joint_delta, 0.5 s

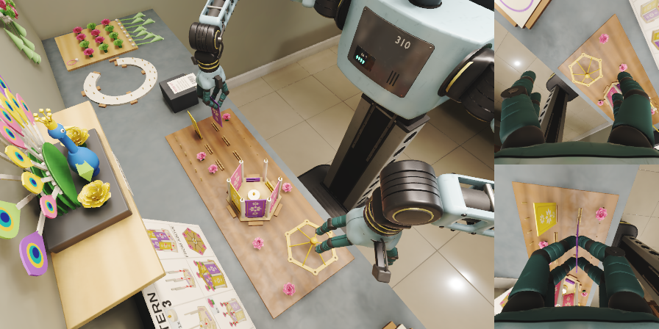R joints 96 67 -104 109 -91 82 36, 448 -299 168, 0 0 -100, -99 -11 0, 0, tips 19 -5 131, 19 7 131, -19 7 131, -19 -6 130. L joints 100 68 -94 111 -84 94 1, 441 292 250, 0 0 -100, 74 -67 0, 112, tips 19 66 131, 19 -66 131, -19 -66 131, -19 66 131. Torso joints 737. Base. Camera 709 322 789, -30 -47 -83, -85 53 0

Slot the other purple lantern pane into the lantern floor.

R548369529521558539422500t500511495i500483492m500486493r500514493 L503500502499503504500500 T497
